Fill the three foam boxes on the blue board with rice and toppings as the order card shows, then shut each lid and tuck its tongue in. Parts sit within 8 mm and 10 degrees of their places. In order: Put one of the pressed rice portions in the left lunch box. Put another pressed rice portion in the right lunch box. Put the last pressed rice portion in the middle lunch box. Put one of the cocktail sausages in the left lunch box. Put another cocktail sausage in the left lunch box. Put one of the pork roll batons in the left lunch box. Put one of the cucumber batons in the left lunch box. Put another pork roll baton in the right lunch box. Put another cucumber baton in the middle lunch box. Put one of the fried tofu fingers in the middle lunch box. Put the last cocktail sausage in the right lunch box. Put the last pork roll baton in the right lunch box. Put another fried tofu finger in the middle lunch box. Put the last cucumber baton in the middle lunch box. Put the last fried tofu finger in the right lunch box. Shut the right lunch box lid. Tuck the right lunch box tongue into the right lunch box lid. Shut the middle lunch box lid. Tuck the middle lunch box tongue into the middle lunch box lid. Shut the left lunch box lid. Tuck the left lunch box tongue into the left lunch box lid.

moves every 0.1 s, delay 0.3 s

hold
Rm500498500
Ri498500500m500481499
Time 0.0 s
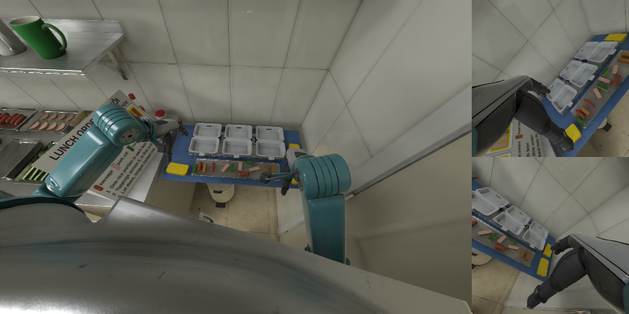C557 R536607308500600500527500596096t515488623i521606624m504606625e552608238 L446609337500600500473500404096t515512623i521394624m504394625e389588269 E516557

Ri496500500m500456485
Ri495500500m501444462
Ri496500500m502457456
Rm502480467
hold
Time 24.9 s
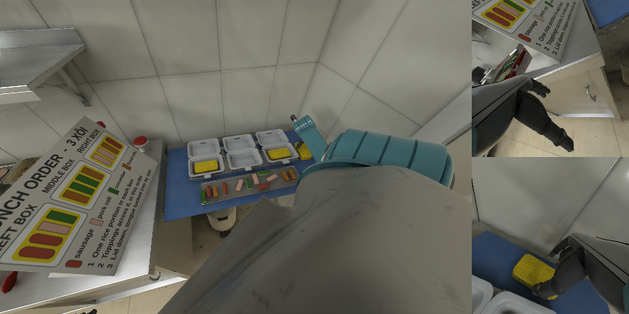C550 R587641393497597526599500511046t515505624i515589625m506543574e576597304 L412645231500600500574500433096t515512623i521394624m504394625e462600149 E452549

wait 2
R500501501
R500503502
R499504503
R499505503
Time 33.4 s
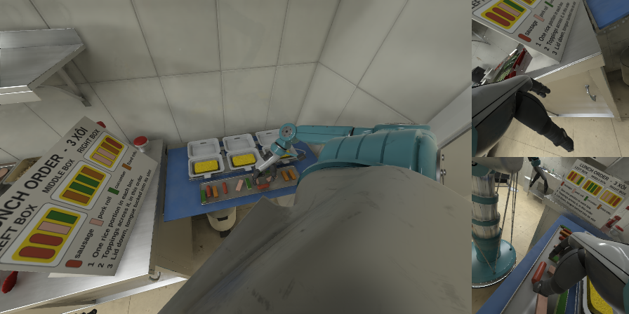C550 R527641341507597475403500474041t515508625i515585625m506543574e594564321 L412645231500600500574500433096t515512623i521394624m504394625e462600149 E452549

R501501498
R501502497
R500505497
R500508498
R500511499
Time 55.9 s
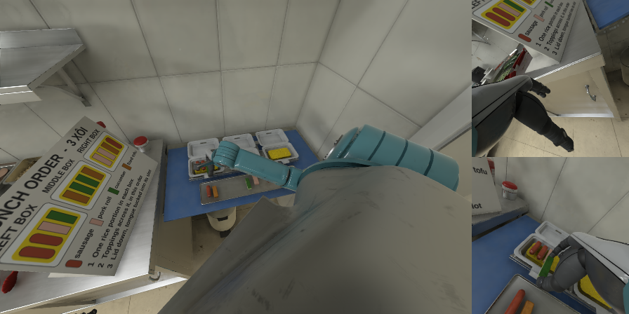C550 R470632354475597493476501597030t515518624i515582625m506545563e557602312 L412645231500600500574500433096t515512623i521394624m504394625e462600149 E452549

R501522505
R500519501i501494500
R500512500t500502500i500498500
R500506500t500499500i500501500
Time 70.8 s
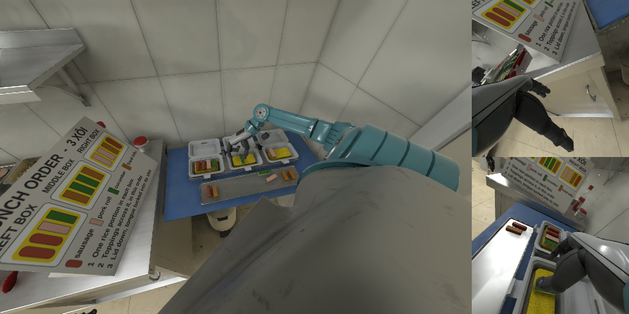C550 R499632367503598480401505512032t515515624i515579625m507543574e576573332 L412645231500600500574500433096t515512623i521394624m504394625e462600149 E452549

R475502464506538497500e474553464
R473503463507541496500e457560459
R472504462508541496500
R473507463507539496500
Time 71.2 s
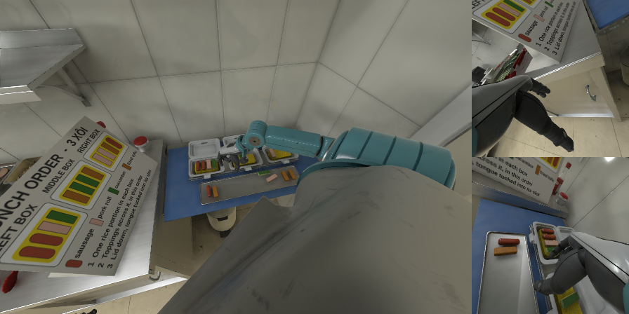C550 R489633352499599487418506557037t515511624i515583625m507543574e579582323 L412645231500600500574500433096t515512623i521394624m504394625e462600149 E452549

R481514474505527497500
R490521487503513498500
R498518496501504499500
hold
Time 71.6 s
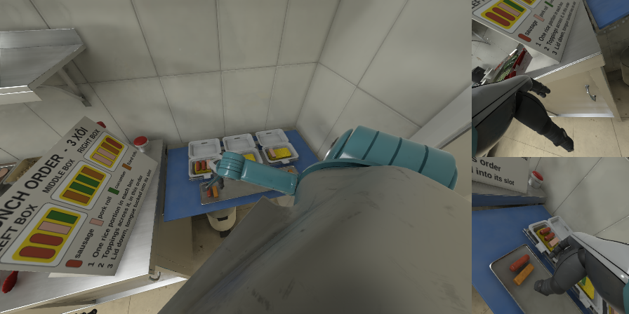C550 R478635337499600498462502593037t515511624i515583625m507543574e559604305 L412645231500600500574500433096t515512623i521394624m504394625e462600149 E452549

hold
R499501500
hold
hold
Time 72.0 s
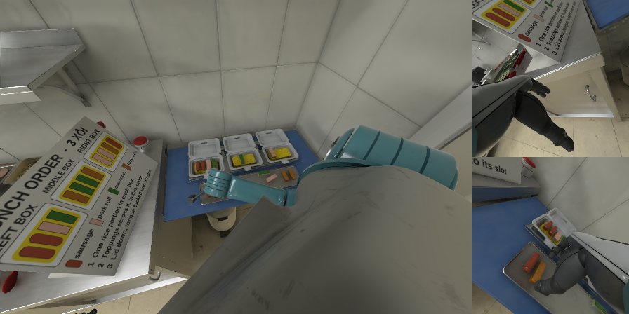C550 R475641333500600500474500597037t515511624i515583625m507543574e553608299 L412645231500600500574500433096t515512623i521394624m504394625e462600149 E452549

hold
R500504500
R501509499
R501513499
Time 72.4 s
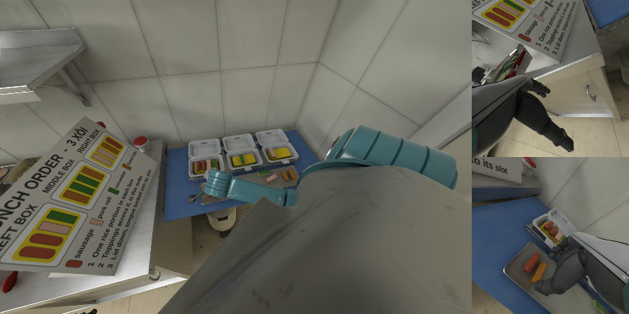C550 R475641334500600500474500596037t515511624i515583625m507543574e553608299 L412645231500600500574500433096t515512623i521394624m504394625e462600149 E452549

R501513500t500504500i500497500
R500511500t500506500i500495500
R500507500t500506500i500495500
Rt500504500i500495500
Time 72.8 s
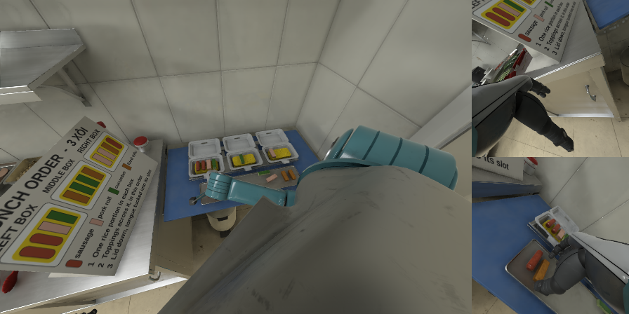C550 R475645333500600500474500596037t515511624i515583625m507543574e554608299 L412645231500600500574500433096t515512623i521394624m504394625e462600149 E452549

Rt500502500i500498500
Rt500505500i500494500m500500499
Rt501510499i501490499m500500497
hold
Rt501512498i501489498m500500497
R500493500t501510499i501490499m500500497
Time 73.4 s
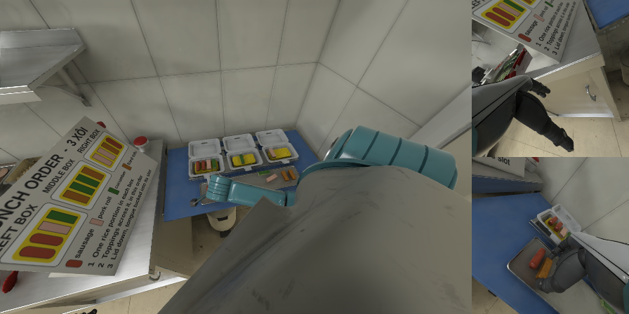C550 R475647333500600500474500596030t515515624i515578625m507543573e554608298 L412645231500600500574500433096t515512623i521394624m504394625e462600149 E452549

R500480500t500508499i500492499m500500497
R502468504m500500497e496498511
R506462511t500506499m500500497e497496516
R514469525500501499500i501494499m500500497e504492520
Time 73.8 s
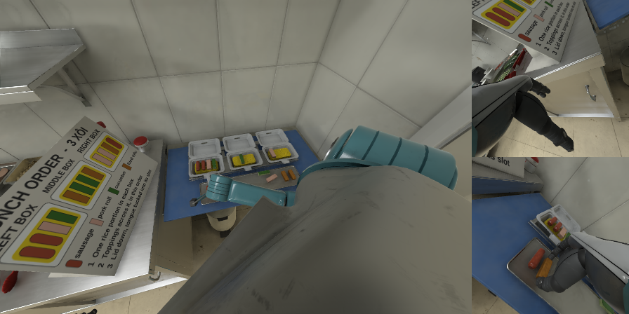C550 R476645333500600500474500596027t515518624i515576625m507543569e554608298 L412645231500600500574500433096t515512623i521394624m504394625e462600149 E452549

R524484542499502499500m500500497
R531495554m500501498
R534499558500502500500i500495500
R533500557
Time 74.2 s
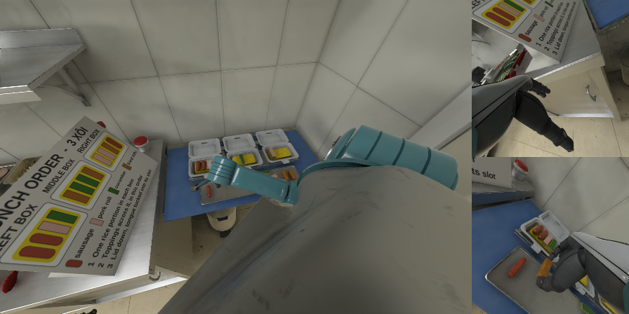C550 R480632341501600500474500597026t515518624i515575625m507543566e554606304 L412645231500600500574500433096t515512623i521394624m504394625e462600149 E452549

R531502554500502500500t500506500i500494500
R525508542t500507499i501493499e515486512
R515518524
R506522509
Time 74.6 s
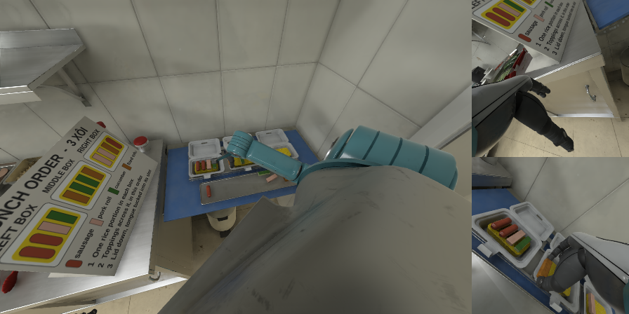C550 R493632364501600499477501597026t515519624i515575625m507544564e564599312 L412645231500600500574500433096t515512623i521394624m504394625e462600149 E452549

R501520502
R500514500t500503500i500497500
R500508500t500499500i500501500
R500504500
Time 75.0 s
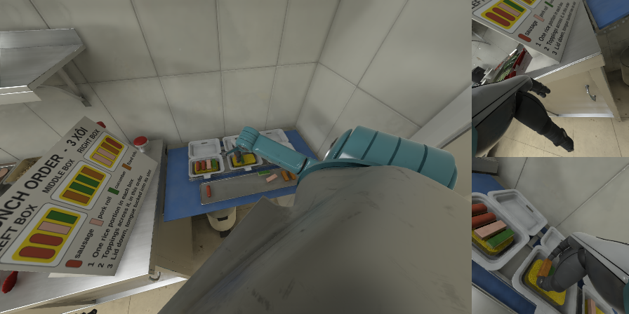C550 R499639373501600499478501597025t515519624i515574625m507544564e568596314 L412645231500600500574500433096t515512623i521394624m504394625e462600149 E452549

Rt500498500i500502500
Rt500498500i500502500
Rt500497500i500503500
Rt500493500i500507500m500499504
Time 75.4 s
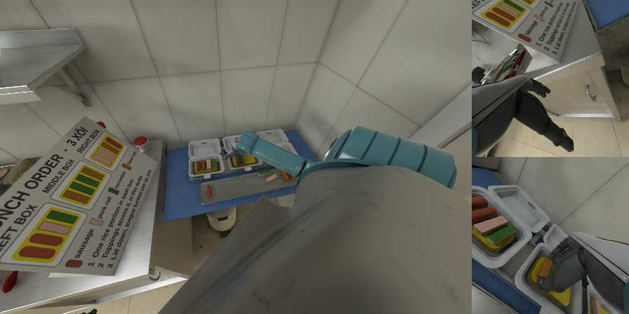C550 R499642373501600499478501597028t515518624i515576625m507544564e567597313 L412645231500600500574500433096t515512623i521394624m504394625e462600149 E452549

Rt500494500i500506500m500500506
Ri500504500m500499507
Rm500500506
hold
Rm500500503
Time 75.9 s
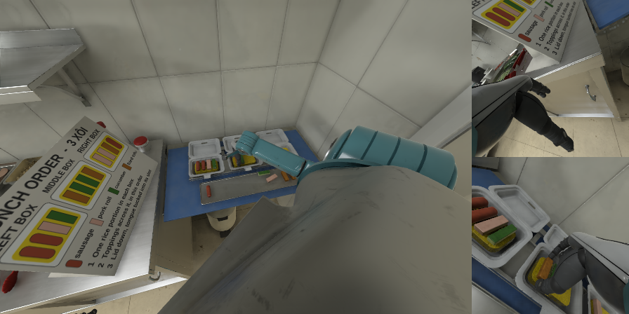C550 R499642373501600499478501597036t515512624i515582625m507544567e567597313 L412645231500600500574500433096t515512623i521394624m504394625e462600149 E452549

hold
hold
hold
hold
hold
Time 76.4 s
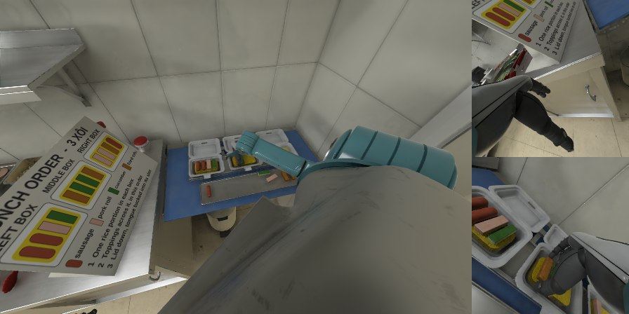C550 R499642373501600499478501597039t515510624i515583625m507543574e567597313 L412645231500600500574500433096t515512623i521394624m504394625e462600149 E452549

R499487499500499500500
R497474496501496500500t501503500i500497500
R490473486503484499500t501509500i500492500
R481482473505471497500t500512500i500488500
R474491464506462496500t500511500i500488500
R470498461506457496500t500510500i500495500
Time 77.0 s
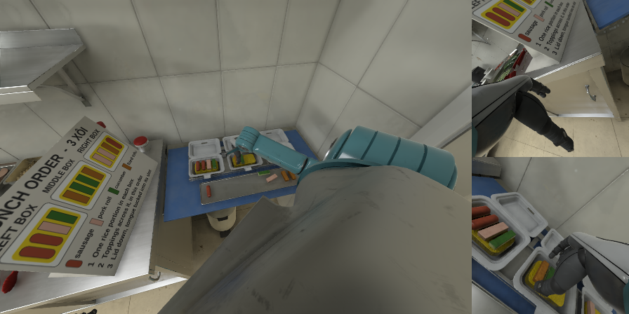C550 R498635372501600501473499596037t515511624i515582625m507543574e568596314 L412645231500600500574500433096t515512623i521394624m504394625e462600149 E452549

R470502459506455496500t500502500i500495500
R470503459507455496500t500502500
R470503459507455496500t500499500i500498500
R470503460506455496500t500505499i500495499m500500499
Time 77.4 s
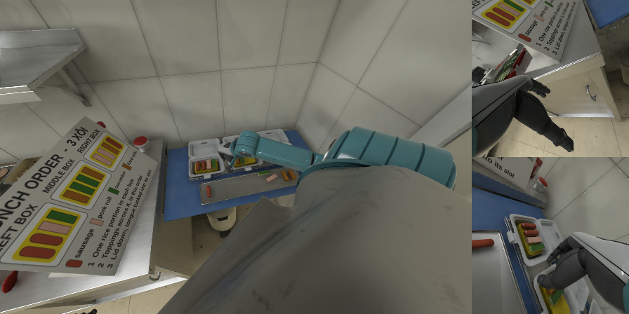C550 R487632358504599511426495567018t515524624i515570626m507543574e574590318 L412645231500600500574500433096t515512623i521394624m504394625e462600149 E452549

R472506462506456496500t500501500i500499500m499500500
R475511466505461497500t500501500i500498500
R483518478503474498500t500504499i500495499m500500499
R492522490501488499500t500500501i500499500m500500501
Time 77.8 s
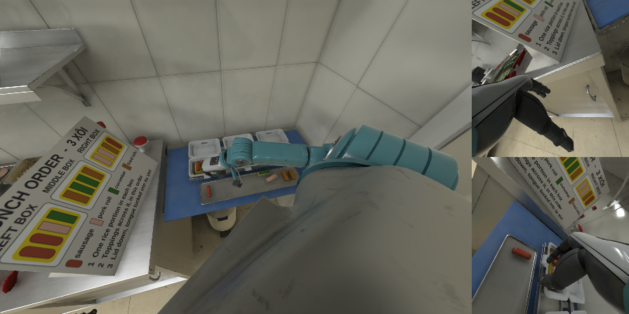C550 R475633341499598522401497510014t515526624i515567625m507543574e572585325 L412645231500600500574500433096t515512623i521394624m504394625e462600149 E452549

R497516497500496500500t500500501i500501500
R499507499t500499501
hold
hold
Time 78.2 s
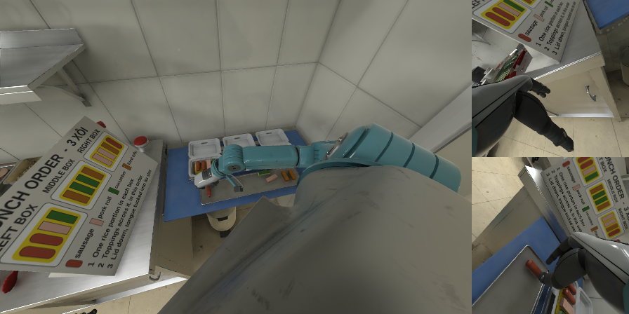C550 R469640334495597525402500478012t515527624i515564625m506543574e566586329 L412645231500600500574500433096t515512623i521394624m504394625e462600149 E452549

hold
R501505500
R501510500
R500514500
R499514500t500504500i500498500
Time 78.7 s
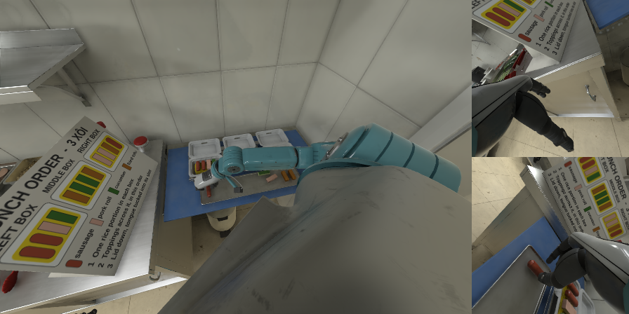C550 R468641333494597525403500478013t515527625i516566625m506543575e565586328 L412645231500600500574500433096t515512623i521394624m504394625e462600149 E452549

R500511500t500507500i500496500
R500507500i500496500
Rt500506500i500495500
Rt500505500i500495500
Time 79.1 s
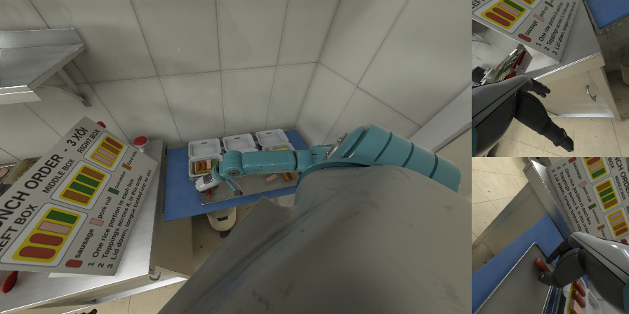C550 R468647333494597525403500478011t515528625i516566625m506543575e565588327 L412645231500600500574500433096t515512623i521394624m504394625e462600149 E452549

Rt500502499i500498499m500500499
R500501500t501506498i501495498m500500498
Rt501510496i501491497m500500497
Rt501511496m500500497
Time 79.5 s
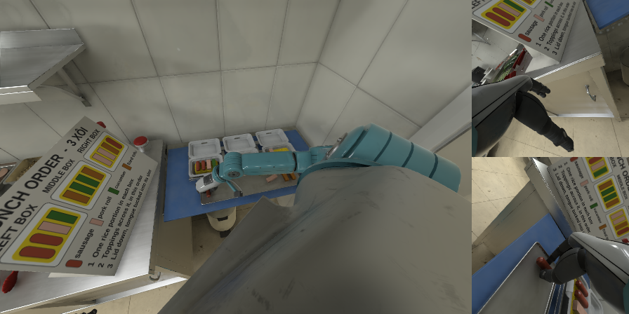C550 R468648333494597525403500478005t515533625i515562626m506543575e565588326 L412645231500600500574500433096t515512623i521394624m504394625e462600149 E452549

Ri501490497m500500497
Rt501510497m500500497
Rm500500497
Rm500500497
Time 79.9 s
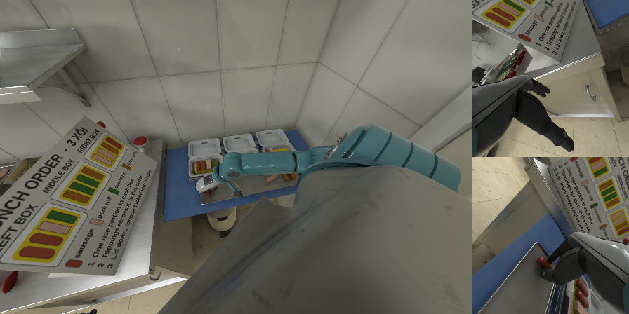C550 R468648333494597525403500478003t515534624i515562625m506543572e565589326 L412645231500600500574500433096t515512623i521394624m504394625e462600149 E452549

hold
Rm500500497
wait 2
Rm500500497e501503496
Re501509490
Re501513484
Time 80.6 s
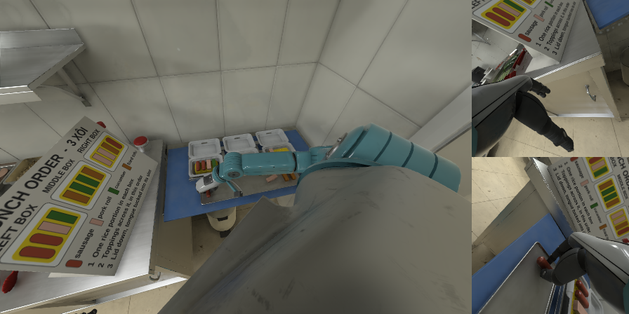C550 R468648333494597525403500478003t515534624i515562625m506544566e565589326 L412645231500600500574500433096t515512623i521394624m504394625e462600149 E452549

Rm500501498e500514483
hold
hold
hold
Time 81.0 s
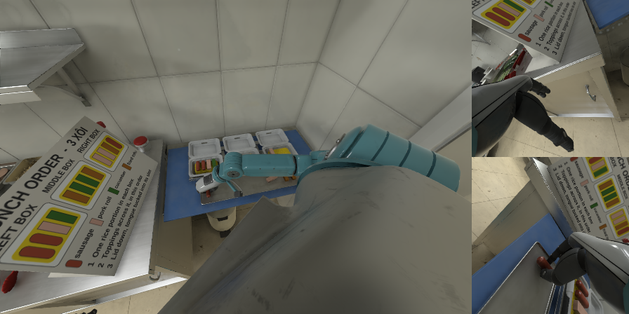C550 R468648333494597525403500478003t515534624i515562625m506544564e565592323 L412645231500600500574500433096t515512623i521394624m504394625e462600149 E452549

hold
hold
R500487501
R501473501t500508498i501491497
R506463504t500507498i501492498
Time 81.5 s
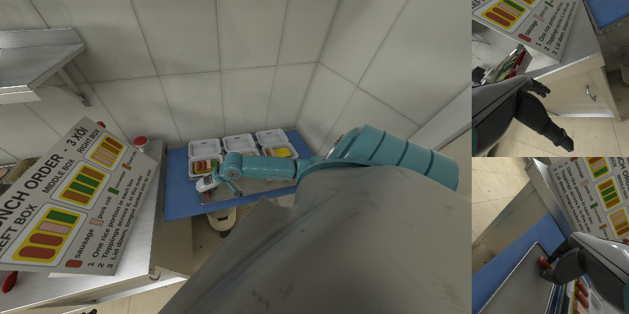C550 R468648333494597525403500478004t515534624i515561625m506545562e565594320 L412645231500600500574500433096t515512623i521394624m504394625e462600149 E452549

R513464507
R529475517i501493498e529470512
R545489526t501507498i501493498m500500501e541457510
R555498531500501500500
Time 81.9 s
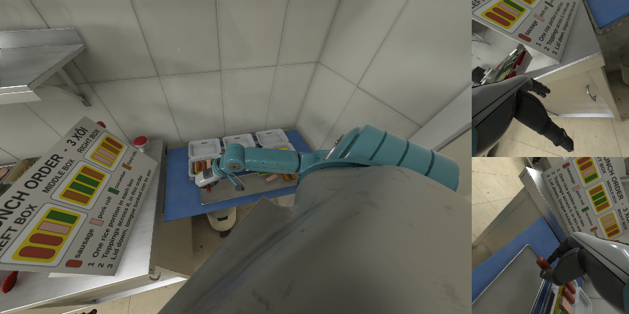C550 R470637335494596526402500478004t515534624i515561625m506545562e567590323 L412645231500600500574500433096t515512623i521394624m504394625e462600149 E452549

R554500531t501506498i501494498
R542500525
R528500518
R522500514t500506499m500500501e499454516
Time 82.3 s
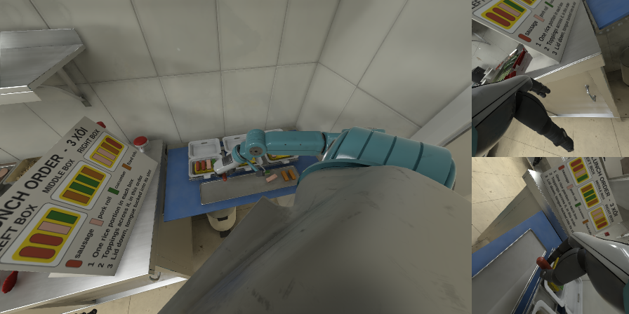C550 R489632345494597525402500479004t515534624i515562625m506545563e581573328 L412645231500600500574500433096t515512623i521394624m504394625e462600149 E452549

R521500513e483436527
R521501512
R532500518
R547500526
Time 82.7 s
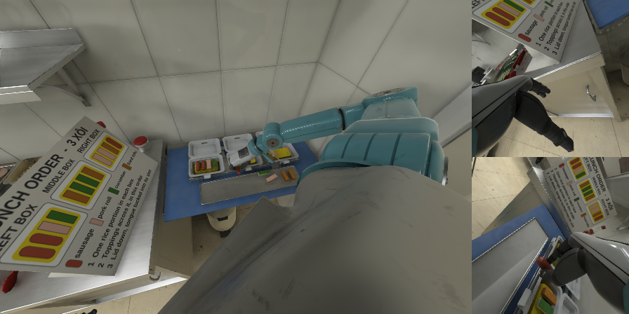C550 R501632353494597526402500479005t515534624i516562625m506545563e587551333 L412645231500600500574500433096t515512623i521394624m504394625e462600149 E452549

R556499532
R556500533
R555500533
R556500532
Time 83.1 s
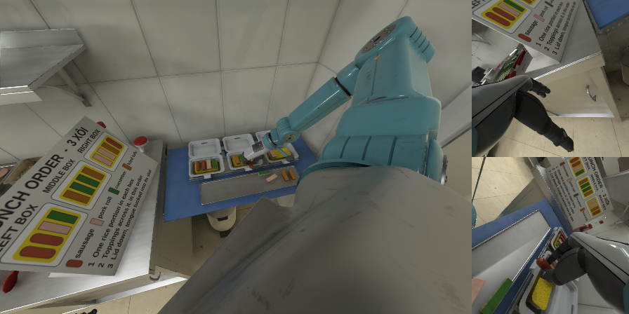C550 R517632361494596526402500479005t515534624i516562625m506545564e575525343 L412645231500600500574500433096t515512623i521394624m504394625e462600149 E452549

R556500532500501499500
R555501531e502514502
R551502530e506520501
R545505527e511526499
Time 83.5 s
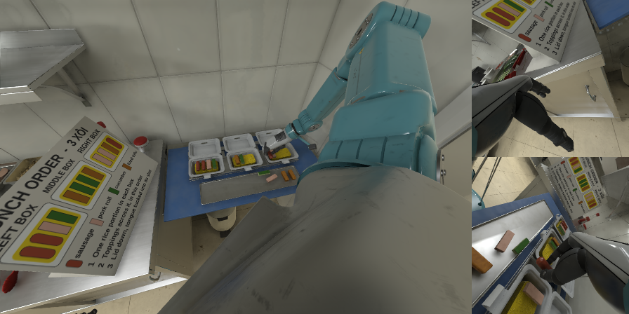C550 R540632375494597525402500479005t515534624i516562625m506545564e568519345 L412645231500600500574500433096t515512623i521394624m504394625e462600149 E452549

R531512518e517529496
R516521509e520531492 Le501500500
R505522503e520529489
R501518501501500500500t501505499i501495499e517524489
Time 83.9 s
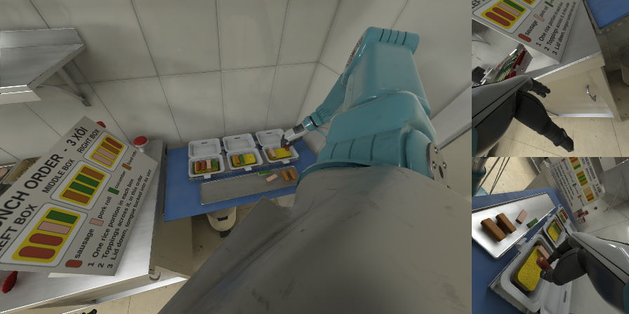C550 R560633386495597525402500479005t515534624i516562625m506545564e571527346 L412645231500600500574500433096t515512623i521394624m504394625e462600149 E452549

R500511501t500502499i500498499e511516492
R501505501t500499500i500501500e504507497
R500502501i500501500
Rt500498500i500502500
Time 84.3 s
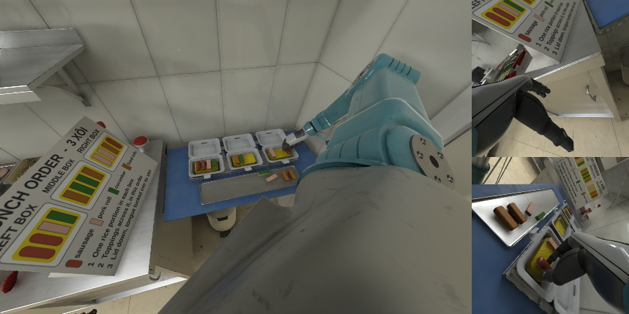C550 R562641388495597525402500479005t515533625i516562625m506545564e579538342 L412645231500600500574500433096t515512623i521394624m504394625e462600149 E452549

Rt500498500i500502500
Rt500497500i500503500
Ri500503500
Ri500503500
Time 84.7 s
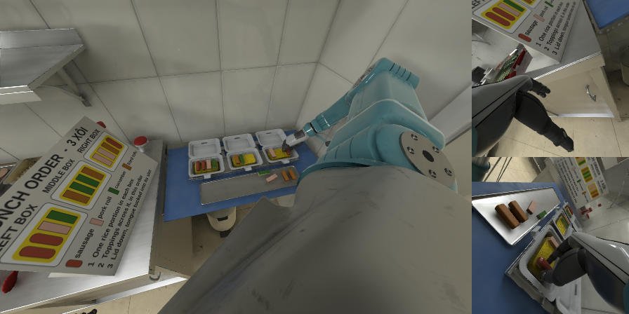C550 R562642388495597525402500479008t514531625i516564625m506545564e580540341 L412645231500600500574500433096t515512623i521394624m504394625e462600149 E452549

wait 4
Ri499500500
hold
Ri500499500
Rt500498500m500500502
Ri500498500m500498504
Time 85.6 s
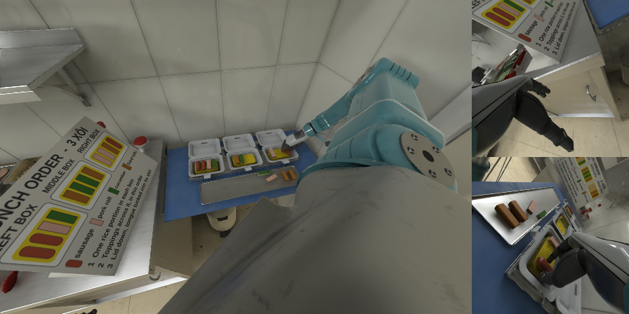C550 R562642388495597525402500479012t514529625i515567625m506545564e580540341 L412645231500600500574500433096t515512623i521394624m504394625e462600149 E452549

Rt501499500m500500503
Rm500500502
Rm500500502
Rm500500502
Rm500500502
R500498500m500500502
R499493500m500500502
R499487499i500500501m500500502
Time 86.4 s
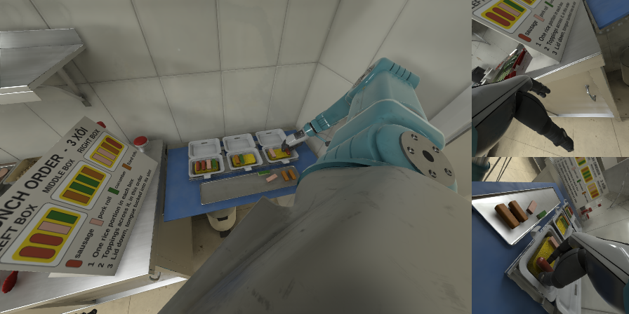C550 R562642388495597525402500479012t515527625i515566625m506543568e580540341 L412645231500600500574500433096t515512623i521394624m504394625e462600149 E452549

R499484499t500499500i500501501m500500502
R495482492498498499500t500494500i500506500m500500502
R488480481496495499500t500488500i500512500m500500502
R479484468493491498500t500484500i500516500m500500502
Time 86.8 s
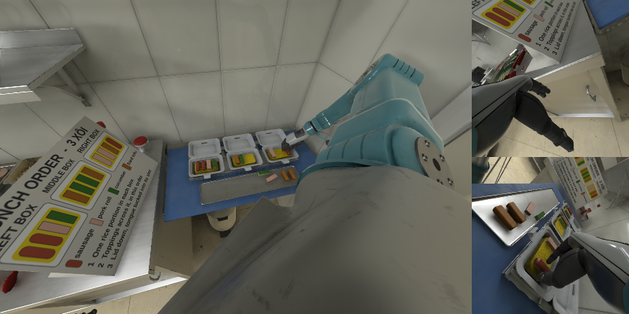C550 R562640388495597526402500479012t515527625i515566625m507543570e580537341 L412645231500600500574500433096t515512623i521394624m504394625e462600149 E452549

R471493456491488496500t500486500i500514500m500500502
R466501449490486496500
R465503448489485496500
R467506452490486496500e476494509
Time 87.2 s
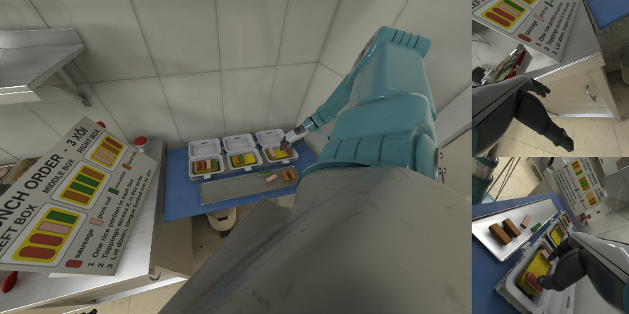C550 R557632380495598521404500473028t515517625i515577626m507543573e573525344 L412645231500600500574500433096t515512623i521394624m504394625e462600149 E452549

R471510458491488497500e479502509
R480516470493492498500e486511508
R491520486
R498518496499499500500
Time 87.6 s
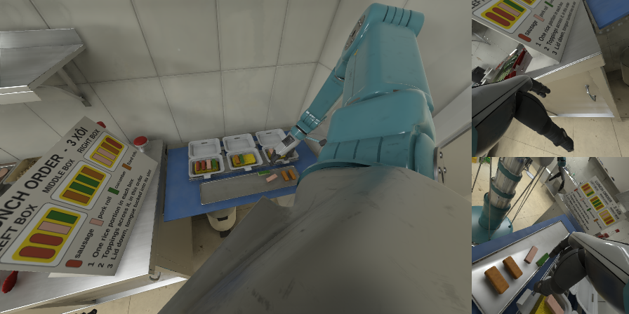C550 R543633359498600506411501454040t515509625i515585626m507543574e565519347 L412645231500600500574500433096t515512623i521394624m504394625e462600149 E452549

hold
R499502500
hold
hold
